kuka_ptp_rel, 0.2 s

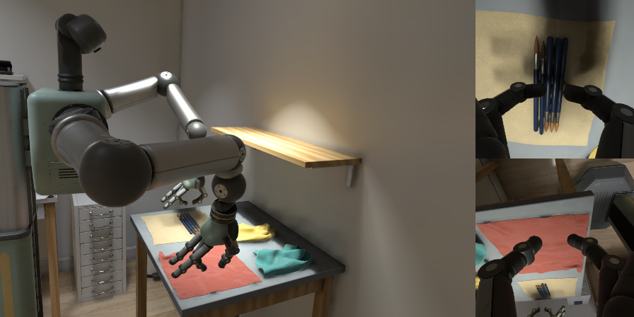R joints 114 88 -115 125 -80 12 -52, 366 -371 109, -1 25 -97, -100 0 1, 30, tips 0 -25 145, 23 103 129, 0 23 147, -23 98 133. L joints 113 16 -128 110 -66 13 -2, 462 146 68, -4 21 -98, 100 2 -4, 18, tips 0 19 129, 23 -103 129, 0 -17 131, -23 -103 129. Torso joints 698. Base. Camera 72 -1086 560, 42 88 -22, 91 -42 7

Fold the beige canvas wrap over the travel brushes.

R: PTP_REL {A1 0.07, A2 0.00, A3 0.06, A4 0.01, A5 -0.10, A6 0.08, A7 0.01}
R: GRIP(30.6)
L: PTP_REL {A1 0.19, A2 8.64, A3 1.82, A4 2.45, A5 0.68, A6 -2.46, A7 -4.18}
